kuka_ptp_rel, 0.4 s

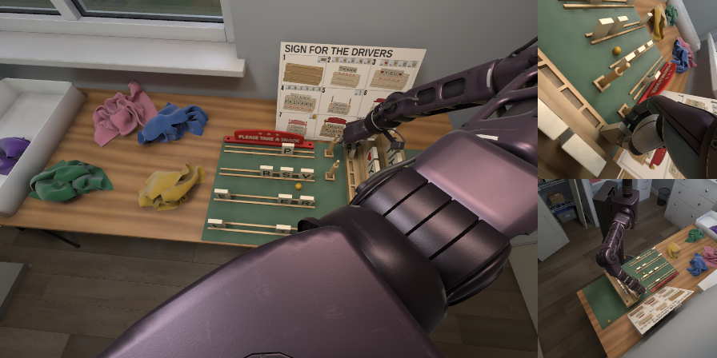R joints -11 100 -43 99 -55 17 97, 295 -475 86, -1 -36 -93, 57 76 -30, 8, tips 13 30 104, 18 51 103, 3 51 103, -8 34 55, -18 33 50. Torso joints 736. Base. Head -32 64. Camera 102 -37 656, 37 -23 -90, -53 -85 0

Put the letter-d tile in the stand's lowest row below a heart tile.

PTP_REL {A1 2.01, A2 -0.97, A3 -1.96, A4 -0.47, A5 2.46, A6 0.04, A7 -3.00}
GRIP(0.0)
